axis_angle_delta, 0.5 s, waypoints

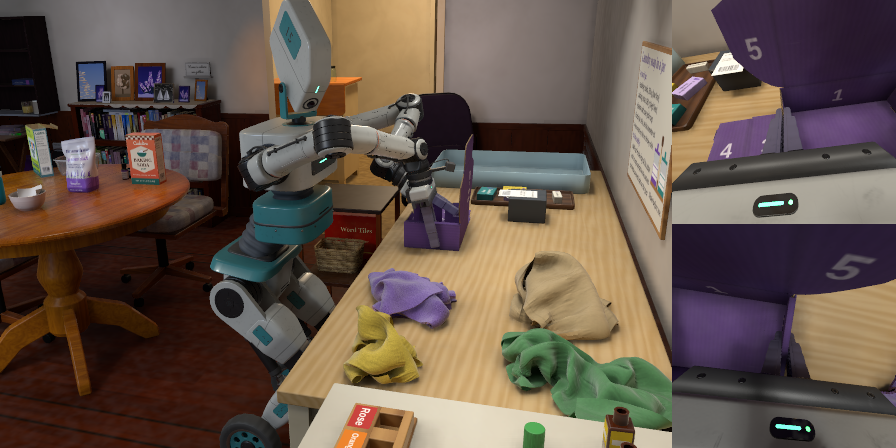R 498 -103 23, 24 1 -97, 4 -100 0, 9. L 511 122 48, 86 4 -51, 5 -100 0, 2. Base. Camera 793 -1705 609, -32 89 -31, 94 33 -3

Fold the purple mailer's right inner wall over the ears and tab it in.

right position: 0.0 0.1 0.0; rotation: 0.96 -0.01 0.29 0.1; gripper: 0.6
left position: -0.1 -0.1 0.1; gripper: 1.6
base: 0.0 0.0 0.0
